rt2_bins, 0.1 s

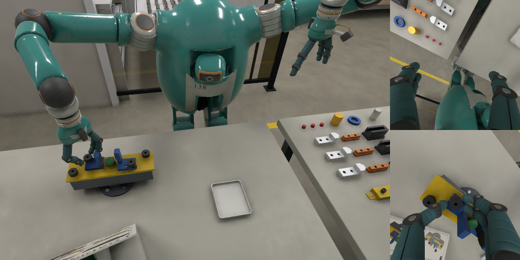R 397 -446 965, 0 0 -100, -68 74 0, 28, tips 0 -23 145, 12 22 146, -12 22 147. L 300 270 1152, 1 0 -100, 42 -91 1, 126, tips 0 75 145, 12 -74 147, -12 -74 147. Base. Camera 918 -227 1548, -70 15 -70, 19 98 2

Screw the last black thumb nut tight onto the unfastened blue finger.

0 129 128 128 128 128 165 192 128 128 128 128 128 128 128 128 128 128 128 128 128 128 128 0 128 128 128 128 128 128 128 128 128 128 128 128
